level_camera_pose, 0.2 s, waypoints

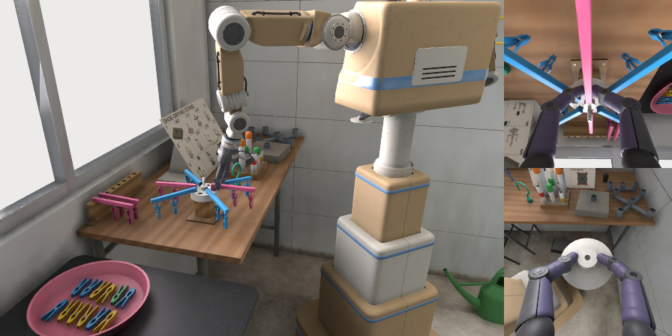R 467 414 1568, -72 65 23, 31 0 95, 27, tips 0 -23 146, 0 21 146. L -110 522 1124, -27 96 10, -27 2 -96, 5, tips 0 12 144, 0 -10 146. Base. Camera 648, 0 38 92, 100 1 0
R617603642428565523531500595027t500500500i500500500 L472631531473596510473502404005t500500500i500500500 B500500500

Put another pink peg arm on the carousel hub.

R617603642428565523531500595012t500507498i500490496 L472631531473596510473502404000t500469480i500543466
